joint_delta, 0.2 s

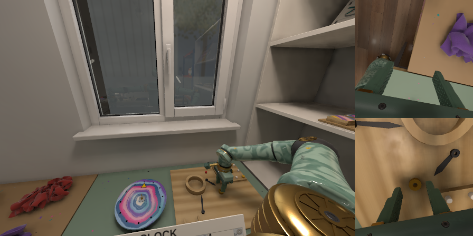R joints 103 102 -125 99 -117 70 -72, 273 -586 65, 0 -1 -100, 78 -62 0, 43. L joints 92 41 -79 72 124 -119 -59, 585 305 243, 0 0 -100, 78 -63 -1, 70. Torso joints 321. Base. Camera 134 -70 638, 62 -70 -35, -75 -66 0

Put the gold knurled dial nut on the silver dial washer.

R441485512477536439507500 L500500500501500500500500 B500500500
